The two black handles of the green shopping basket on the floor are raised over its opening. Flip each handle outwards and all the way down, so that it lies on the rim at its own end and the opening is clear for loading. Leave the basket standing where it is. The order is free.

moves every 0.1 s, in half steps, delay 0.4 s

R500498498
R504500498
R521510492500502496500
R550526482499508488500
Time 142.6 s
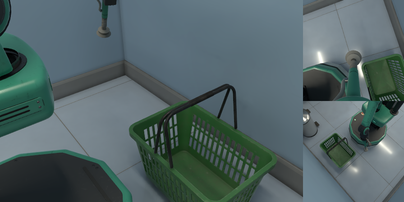C533 R460574466480593530591507541040e446457394

R583540470498512480500
R610552457497514472500
R630558443498516466500
R641560429498516462500
R641556417497514460500
R637550414499512460500
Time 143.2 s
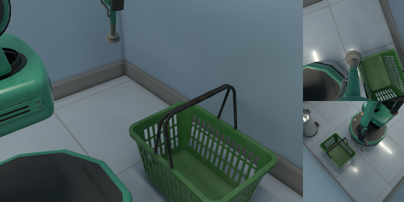C533 R470579463488595530593500536040e449458395

R621544414502510462500
R605536415504508465500
R585528420505504469500
R565520432505504473500
R547514450505502477500
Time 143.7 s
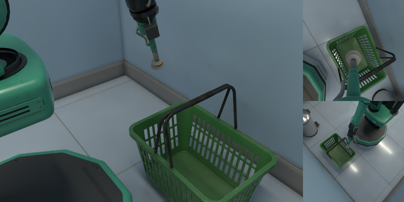C533 R505594445521594527593472525040e460464394

R532508464504502485500
R518504478503500492500
hold
hold
Re507498511
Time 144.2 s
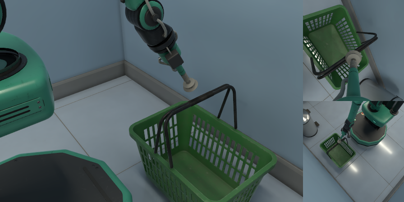C533 R525601427545584530584449519040e470470390

hold
hold
R498508502
R495520507500500498500
R491532509500498498500
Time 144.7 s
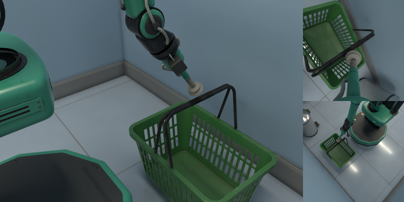C533 R528601424548582531582445519040e472471389

R493534507
R496532502500498500500
R498526502
R496514504500498500500
R491506509500496500500
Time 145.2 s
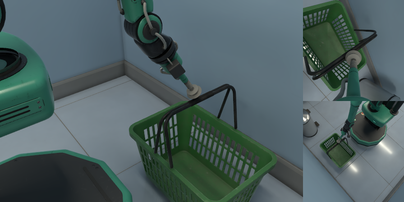C533 R527605426549582531581445519040e473474391

R480498520500492502500
R470494534500490502500
R462492551502484500500
R451498564502480500500
R444506573500478500500
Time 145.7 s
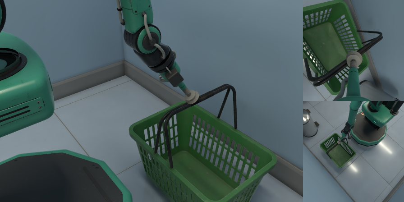C533 R526611428548582531580445521040e476479394

R442516575500478500500
R444528571502478500500
R448534568502478500500
R456538555502482500500
R467534544502486500500
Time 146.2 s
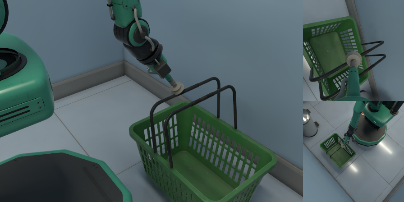C533 R515610442543582538577445533040e470478401

R479514527502490502500
R491486513
R509464489502502500500
R522452467500510500500
R540448445500516500500
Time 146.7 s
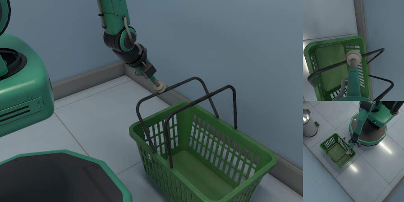C533 R502620458536582545570445545040e466487412

R554446431500520500500
R563458418498524500500
R567474414498528500500
R565494414500528500500
R561510418500524500500
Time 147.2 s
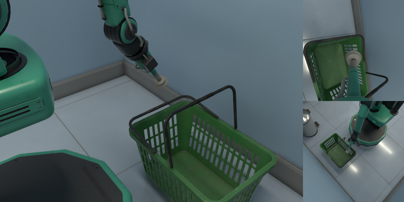C533 R506611454538582544572444542040e466480406

R545522436498518500500
R530526460498512500500
R519520476500510498500
R516510478500508498500
R519502470500508500500
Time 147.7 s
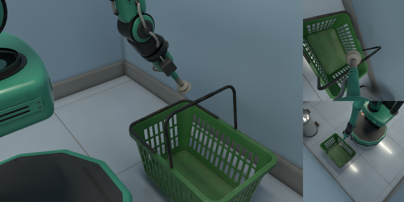C533 R522606432546582535580445525040e472475394

R526498461500512500500
R538498445500516500500
R547500434500520500500
R552508426500522500500
R554516423500522500500
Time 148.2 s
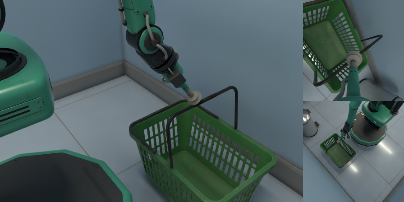C533 R528610424549582530581445518040e477478392

R554526425500522498500
R552534430500520498500
R543538441500516498500
R533534454500512498500
R521514471500508498500
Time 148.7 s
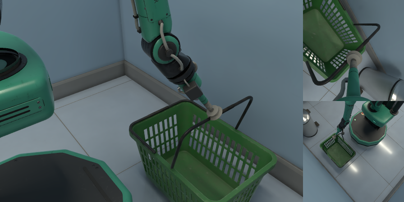C533 R540612407553582521584445504040e482480383

R511488487
R504480496500502498500
hold
hold
hold
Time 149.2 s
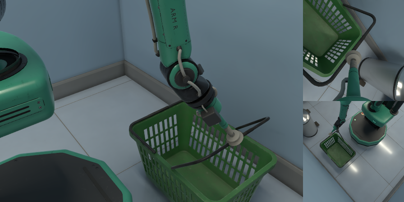C533 R550620393556582514583444493040e490489377

R482468486500502502500
R465434472500504502500
R453410463500506502500
R449410462500506504500
R451412461500506504500
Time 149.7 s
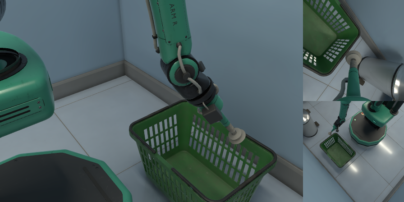C533 R551618392557581514582444492040e489487377

R456424465498506504500
R473454479498504502500
R491484493
hold
hold
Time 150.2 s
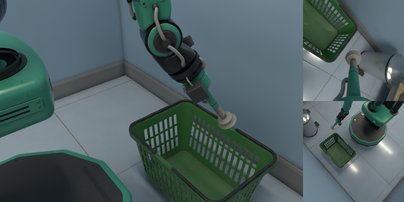C533 R539597384556582511583445488040e474467370

hold
hold
hold
hold
hold
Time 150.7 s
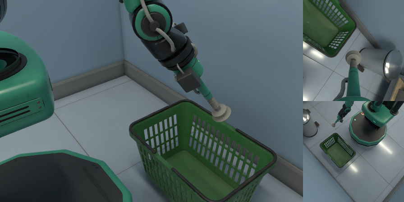C533 R536591381555583510583446487040e467462369

hold
hold
hold
hold
hold
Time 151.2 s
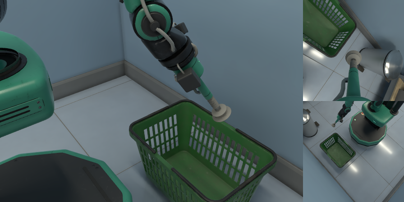C533 R536591381555583510583446487040e467462369

hold
hold
hold
hold
hold
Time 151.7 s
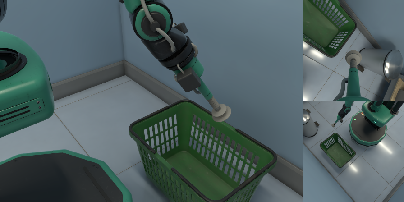C533 R536591381555583510583446487040e467462369

done
